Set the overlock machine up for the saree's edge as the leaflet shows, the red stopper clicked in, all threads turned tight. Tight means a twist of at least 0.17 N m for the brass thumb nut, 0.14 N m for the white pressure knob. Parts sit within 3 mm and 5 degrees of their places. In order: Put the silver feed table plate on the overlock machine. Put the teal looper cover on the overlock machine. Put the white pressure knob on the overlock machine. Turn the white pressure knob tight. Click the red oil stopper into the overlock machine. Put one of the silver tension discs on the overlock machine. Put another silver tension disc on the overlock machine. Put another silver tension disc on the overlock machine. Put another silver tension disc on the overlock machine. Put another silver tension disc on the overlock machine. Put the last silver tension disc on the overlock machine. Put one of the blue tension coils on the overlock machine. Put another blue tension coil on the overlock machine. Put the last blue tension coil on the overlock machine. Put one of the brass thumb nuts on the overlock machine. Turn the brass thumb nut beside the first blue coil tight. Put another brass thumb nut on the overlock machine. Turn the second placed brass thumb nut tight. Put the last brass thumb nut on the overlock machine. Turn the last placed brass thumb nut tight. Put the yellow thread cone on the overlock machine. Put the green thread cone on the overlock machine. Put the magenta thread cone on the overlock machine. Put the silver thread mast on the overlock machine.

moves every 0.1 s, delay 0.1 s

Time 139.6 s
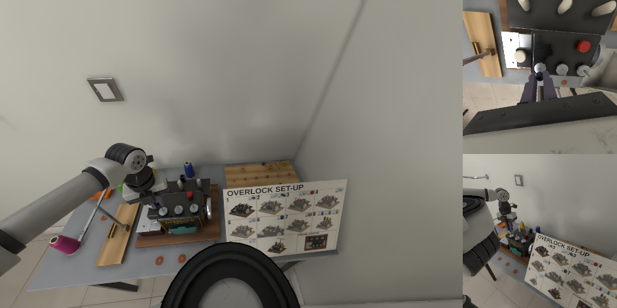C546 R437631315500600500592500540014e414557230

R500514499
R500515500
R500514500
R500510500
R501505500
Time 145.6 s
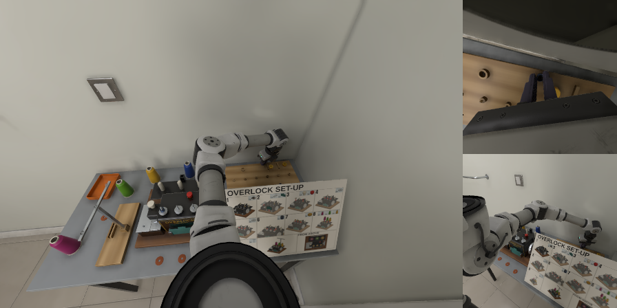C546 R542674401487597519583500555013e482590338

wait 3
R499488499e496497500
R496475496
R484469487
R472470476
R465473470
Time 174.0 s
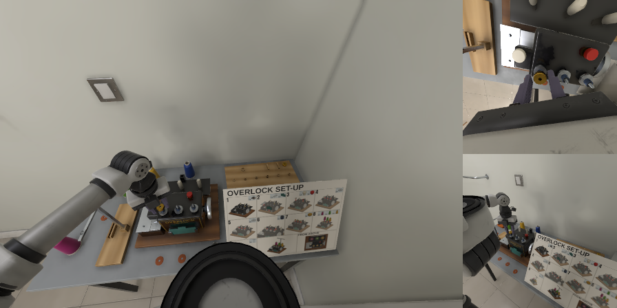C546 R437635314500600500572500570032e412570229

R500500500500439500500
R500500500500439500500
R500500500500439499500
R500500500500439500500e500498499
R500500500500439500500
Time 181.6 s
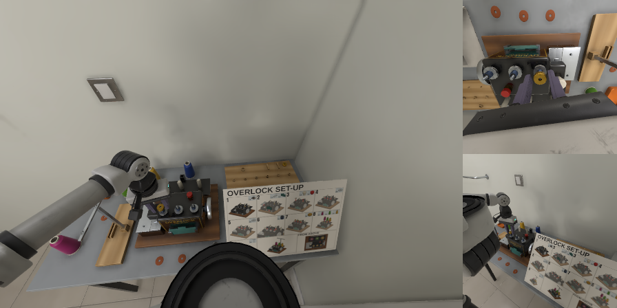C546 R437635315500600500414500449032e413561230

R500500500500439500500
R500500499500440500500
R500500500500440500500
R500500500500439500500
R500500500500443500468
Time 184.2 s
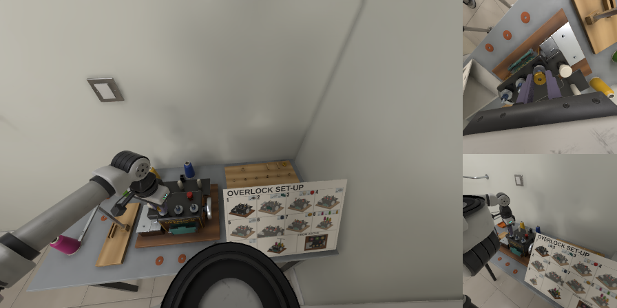C546 R437636315500600500413500549023e412565229

R501500500500557500500e499509500
R501500500500556500500
R501500500500556499500
R501500500500556500500
R501500500500556500500
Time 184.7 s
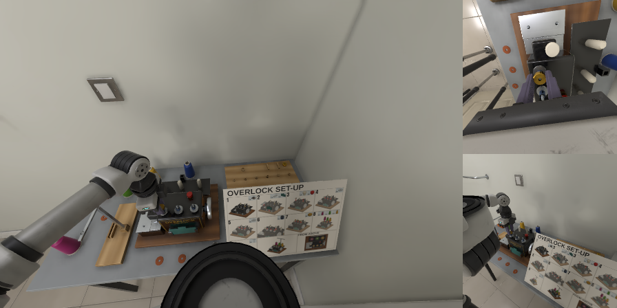C546 R437636315500600500498500600023e412568229

R501500500500556500500
R501500500500556500500e499508499
R501500500500556500500
R501500500500556500500
R501500500500556500500
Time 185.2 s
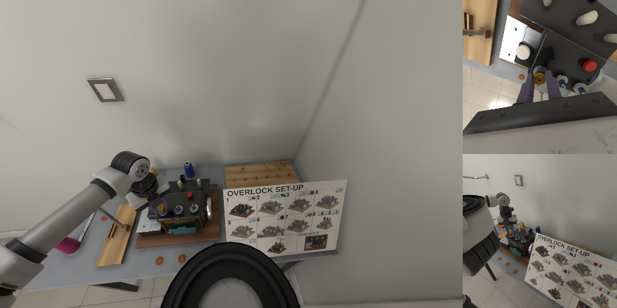C546 R437636315500600501585500553023e412571229

R501500500500556500500
R501500500500553500510
R501500500500534500509
hold
hold
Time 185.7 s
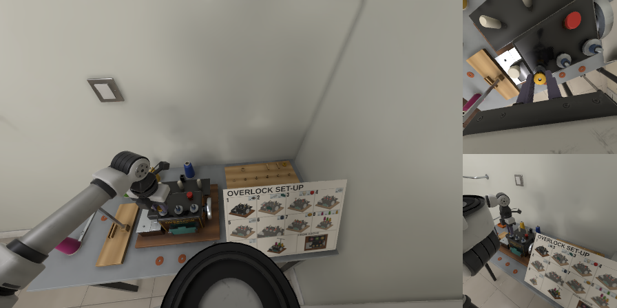C546 R437636315500600500599500484033e412572229

R500500500500496500500
R500500500499475500500e499502499
R500500499499452500500
R500500500500441500500
R500500500500440500500
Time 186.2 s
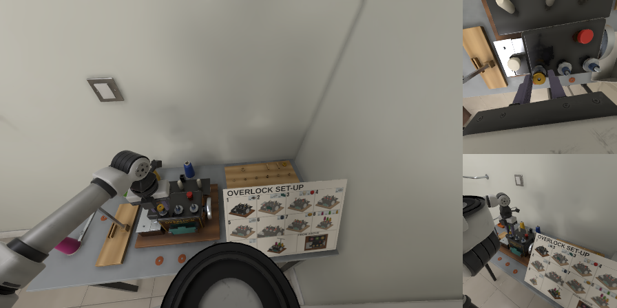C546 R437636315500600500586500551032e411571229

R500500500500440500500
R500500500500439500500
R500500500500439500500
R499500500500439500500
R500500500500440500500e500498499
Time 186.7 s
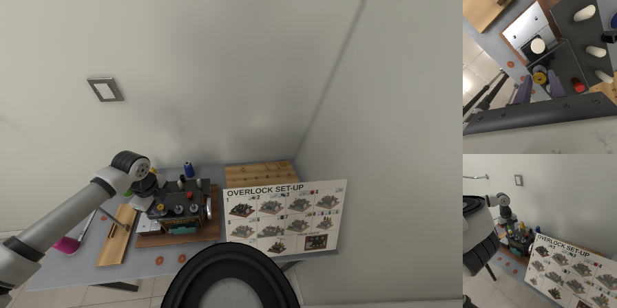C546 R437636315500600500503500600032e412568229

R500500500500440500500
R500500500500439500500
R500500500500439500500
R500500500500439500500
R500500500500439500500
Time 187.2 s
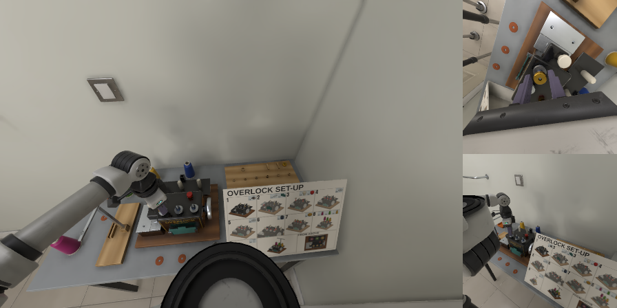C546 R437636315500600500411500546032e412565229

R500500500500440500500
R500500500500440500500
R500500500500439500500
R500500500500439500500e501495500
R500500500500440500500
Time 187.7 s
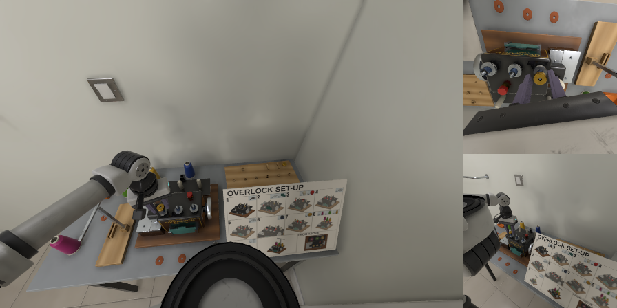C546 R437636315500600500420500440032e413562230

R500500500500440500500
R500500500500439500500
R500500500500439500500
R499500500500439500500e502492501
R500500500500444500467
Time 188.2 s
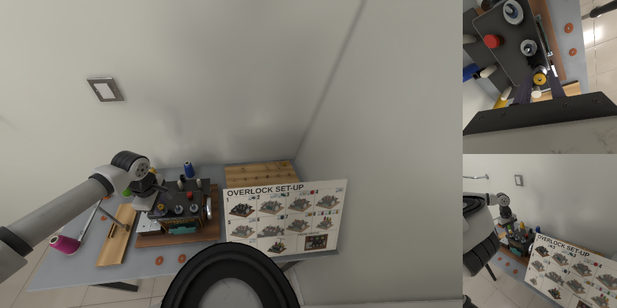C546 R437636315500600500518500402032e414557230

R500500499500464500500
hold
R500500500500498500500
hold
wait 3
R501500500499525500500
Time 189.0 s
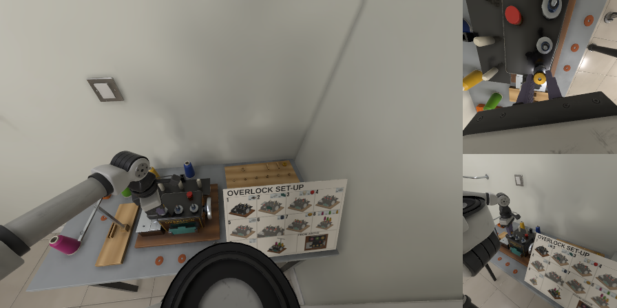C546 R437636315500600501548501413024e414555230

R501500500499550500500
R501500500500560500500e497512498
R501500500500561500500
R501500500500561500500
R501500499500561500500
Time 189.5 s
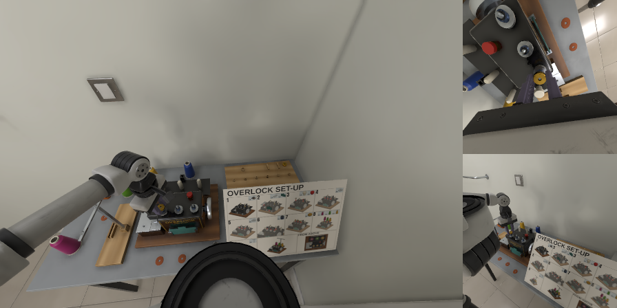C546 R437636315500600500461500408024e413560230

R501500499500562500500
R501500499500562500500e499511500
R501500499500561500500
R501500499500561500500
R501500499500561500500
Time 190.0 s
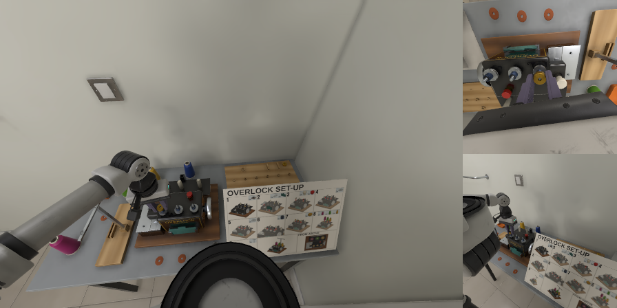C546 R437636315500600500400500506024e412564229

R501500499500562500500
R501500499500562500500
R500500499500561500500
R500500500500561500500e499508501
R500500500500561500500
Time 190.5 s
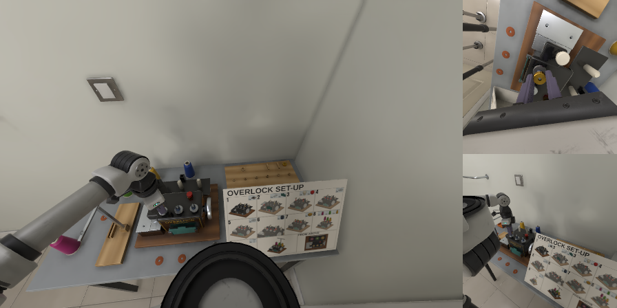C546 R437636315500600500462500592024e412567229

R500500500500561500500
R500500500500561500500
R500500500500561500500
R500500500500561500500
R500500500500561500500e499508499
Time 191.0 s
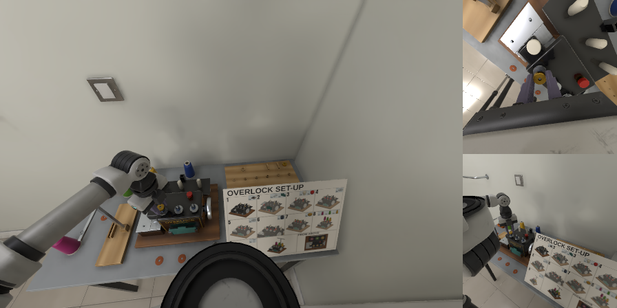C546 R437636315500600500558500581024e412569229

R501500500500560500500
R501500500500560500500
R501500500500557499510
R501500500500536499508
R501500500500514500500
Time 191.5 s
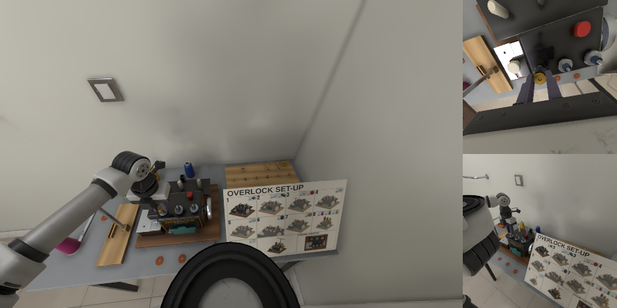C546 R437636314500600500599500487025e411572229

hold
R500500500500496500500
R500500500500474500500
R500500500500452500500
R500500500500442500500
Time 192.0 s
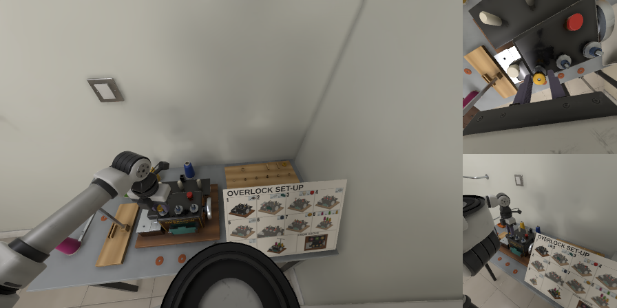C546 R437636314500600500598500520032e411571229

R500500500500440500500e500500499
R500500500500439500500
R500500500500439500500
R500500500500439500500
R500500500500439500500
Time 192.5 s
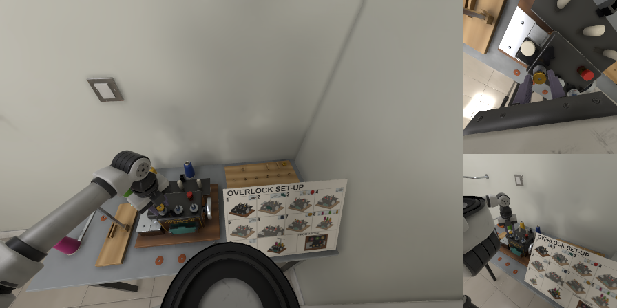C546 R437636314500600500536500593032e412569229

R499500500500439500500
R500500500500439500500
R500500500500439500500
R500500500500440500500e500498499
R500500500500440500500
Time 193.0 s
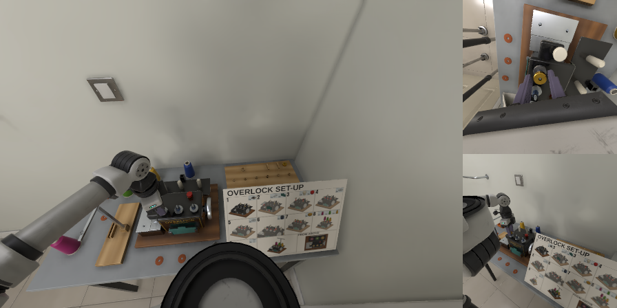C546 R437636315500600500431500573032e412566229

R500500500500439500500
R500500500500439500500
R500500500500439500500
R500500500500440501500
R500500500500440501500
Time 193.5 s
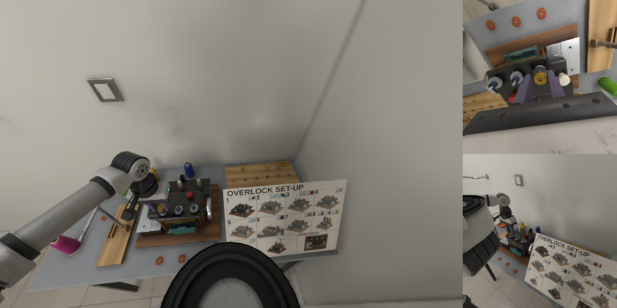C546 R437636315500600500405500470032e412563230

R500500500500439500500
R500500500500439500500
R499500500500439500500e501495500
R500500500500440500500
R500500500500440500500
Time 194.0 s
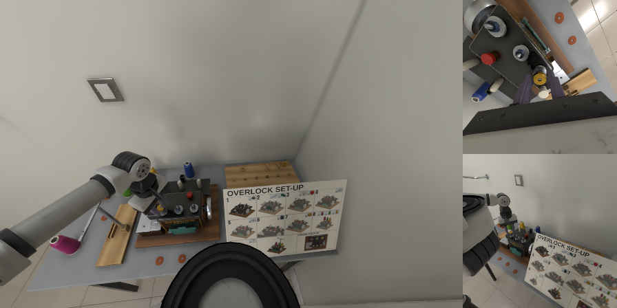C546 R437636315500600500486500401032e413559230

R500500500500443500468
R500500500500464500500
R500500500500487500500
R500500500500498500500
hold
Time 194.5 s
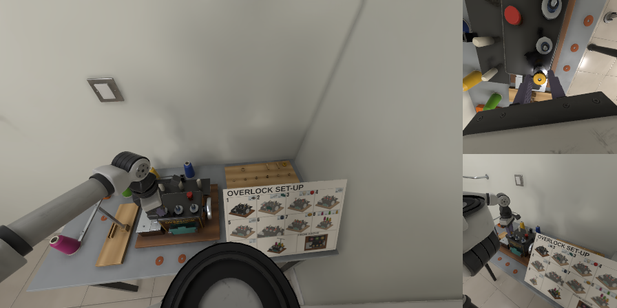C546 R437636315500600500549500413024e414557231

hold
hold
hold
R500500500500523500500
R500500500500547500500
R500500500500557500500e498511498
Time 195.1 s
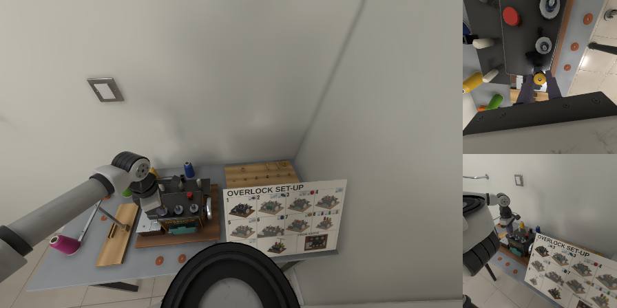C546 R437636315500600500528500404024e413558230

R500500500500557500500
R500500500500557500500
R500500500500557500500
R500500500500557500500
R501500500500557500500
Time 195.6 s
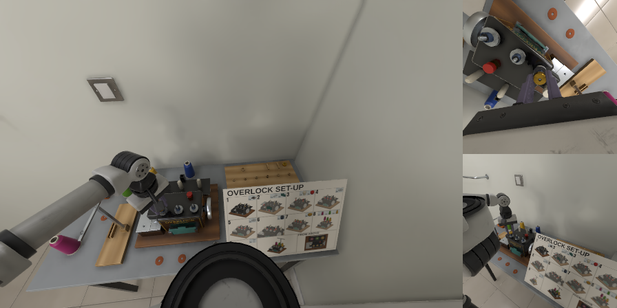C546 R437636315500600500423500436024e413562230

R501500500500558500500e498510498
R501500500500558500500
R500500500500557500500
R500500500500557500500
R501500500500557500500
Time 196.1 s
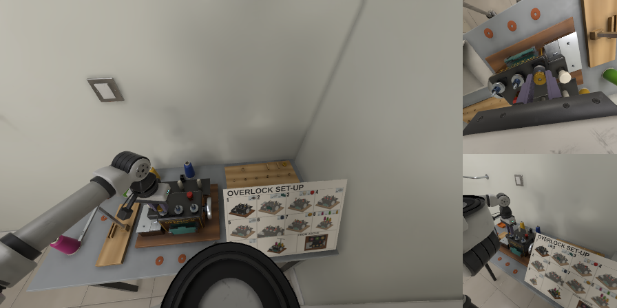C546 R437636315500600500407500536024e412566229

R501500500500557500500
R501500500500558500500
R501500500500558500500e499508499
R501500500500557500500
R501500500500556500500
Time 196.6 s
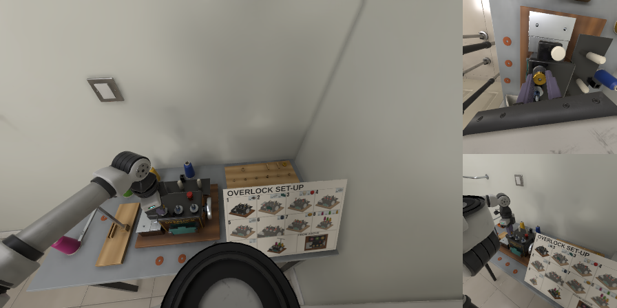C546 R437636315500600500475500597024e412569229

R501500500500552500500
R501500500500548500500
R501500500500546500500
R501500500500545500500
R500500500500545500500e500506501
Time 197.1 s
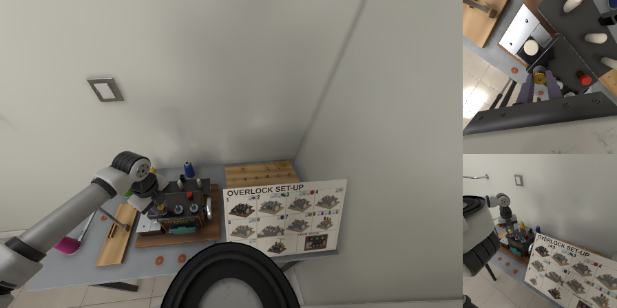C546 R437636314500600500560500580024e412570229

R500500501500543500500
R500500501500531500500
R500500501500518500500
R501500500500508499500
hold
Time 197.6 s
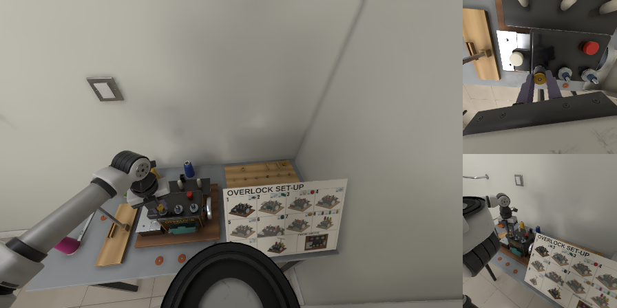C546 R437636315500600500593500538024e412571229

hold
R501500500500508500500
R501500500500513500500
R501500501500510500500
hold
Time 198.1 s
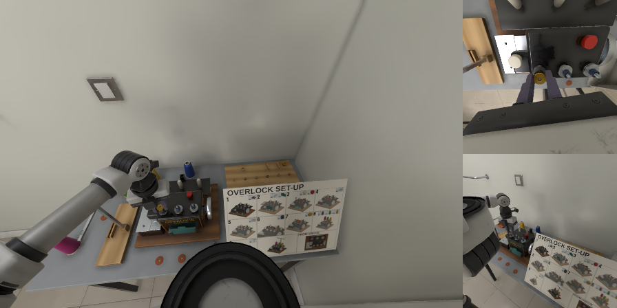C546 R437636314500600500597500526024e412571229

hold
R501500501501507499500
R501500501501513499500
R501500500500510500500
R501500500500505500500
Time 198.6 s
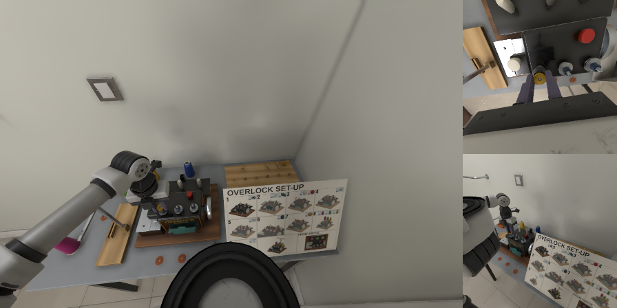C546 R437636314500600500599500515023e412571229

hold
hold
R501500501500501500512
hold
hold
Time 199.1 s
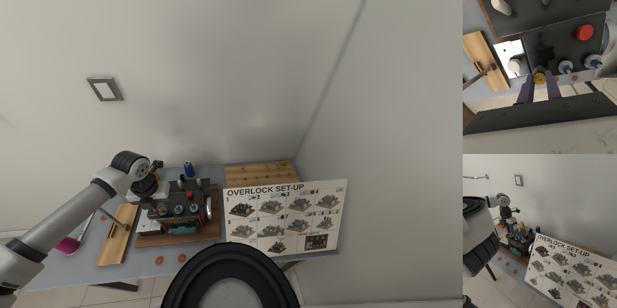C546 R437636315500600500599500513031e412571229

R500500500
hold
hold
hold
R501488500
R505476502500498500500
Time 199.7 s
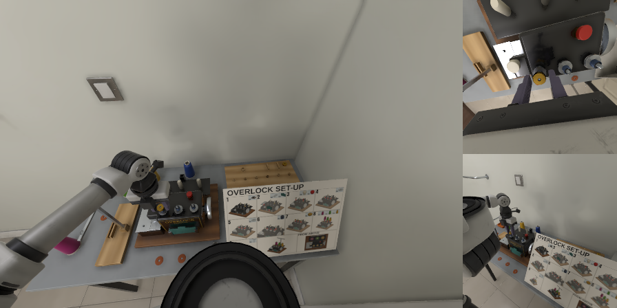C546 R437635315500600500599500512035e412570229

R519472507500490500500
R535474512500482500500
R545477516500478500500
R547479517500477500500
R548479516500476499500
